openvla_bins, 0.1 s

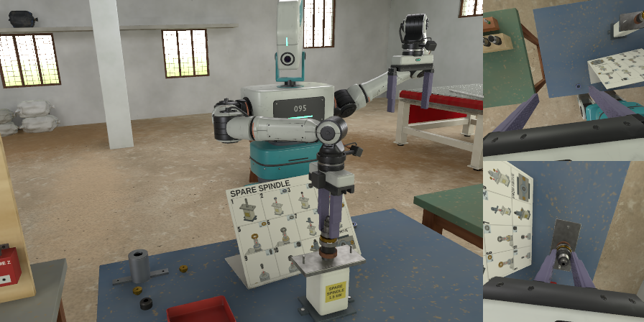R 224 175 973, 4 96 29, 36 25 -90, 36. L 555 -181 1264, 4 96 29, -94 13 -31, 128. Base. Camera 689, -4 -96 -29

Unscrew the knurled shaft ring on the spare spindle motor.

128 127 128 126 84 115 0 128 128 128 128 128 128 255 128 128 128
